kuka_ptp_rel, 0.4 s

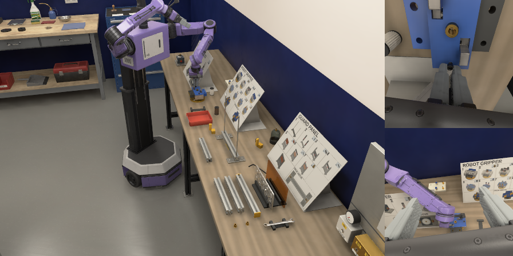R joints 130 39 101 116 86 69 18, 388 49 560, 47 67 -57, 82 -57 0, 94. L joints 98 44 61 122 61 91 0, 365 167 89, -13 14 -98, -74 -67 0, 9. Torso joints 815. Base. Camera 1741 -1558 1138, -53 65 -54, 78 63 -2

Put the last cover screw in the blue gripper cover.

L: PTP_REL {A1 6.64, A2 -2.18, A3 -7.30, A4 4.99, A5 -5.22, A6 -7.57, A7 -39.67}
L: GRIP(0.2)
